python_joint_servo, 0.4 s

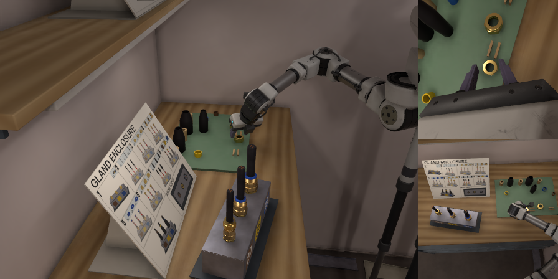R joints 54 101 -96 115 -115 96 117, 758 -85 46, 32 -47 -82, -83 -55 -1, 46. Torso joints 626. Base. Camera 563 1127 708, 22 -84 -49, -97 -24 -1
arm.servo_j([0.947, 1.754, -1.682, 2.008, -1.998, 1.668, 2.047])
arm.gripper.move(0.046)
torso.move(0.626)
base.move(0.000, 0.000, 0.000)

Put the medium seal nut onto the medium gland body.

arm.servo_j([0.941, 1.729, -1.719, 2.008, -2.035, 1.651, 2.066])
